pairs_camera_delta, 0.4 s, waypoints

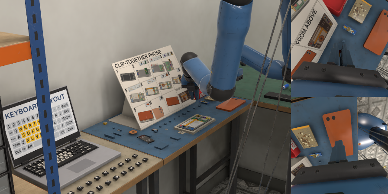R 400 -17 1965, 3 94 33, 78 18 -60, 0. L 229 -4 1936, 19 67 71, 94 9 -33, 11. Base. Camera 706, -3 -94 -33

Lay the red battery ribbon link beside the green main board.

R: position x=+0 y=+0 z=-1 rotation rx=+0.1 ry=+0.0 rz=+0.0 | L: position x=+11 y=+39 z=-126 rotation rx=+0.4 ry=+11.8 rz=+4.2 grip=-3 | base forward=+0 left=+0 turn_left=+0.0
